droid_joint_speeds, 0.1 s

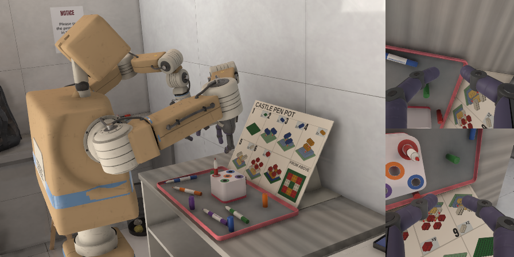R joints 105 1 -89 66 -66 13 77, 486 49 972, 16 47 -87, 6 87 48, 29, tips 0 -23 146, 0 23 147. L joints 115 33 -102 91 -84 9 -13, 481 271 956, 22 0 -98, 92 32 20, 25, tips 0 21 146, 0 -20 146. Torso joints 433. Base. Camera -198 -1173 1439, 41 87 -27, 89 -44 -7

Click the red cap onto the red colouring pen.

[0.19, -0.23, -0.59, 0.20, 0.25, -0.51, -0.44, 0.77, 0.000, 0.000, 0.000, 0.000, 0.000, 0.000, 0.01, 0.00, 0.00, 0.00, -0.01, 0.01, 0.00, 0.80, 0.000, 0.000, 0.000, 0.000, 0.000, 0.000, -0.005, 0.000, 0.000, 0.00]
